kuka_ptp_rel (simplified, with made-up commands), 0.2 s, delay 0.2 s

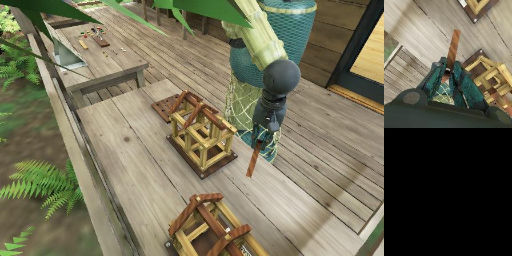R joints 142 25 21 92 -38 -61 49, 801 -285 253, 1 0 -100, -44 -90 0, 18. Torso joints 592. Base. Camera 1249 -518 743, -72 1 -69, 2 100 0

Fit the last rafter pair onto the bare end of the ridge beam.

PTP_REL {A1 5.00, A2 1.20, A3 -4.19, A4 2.82, A5 1.28, A6 0.12, A7 5.17}
GRIP(9.8)
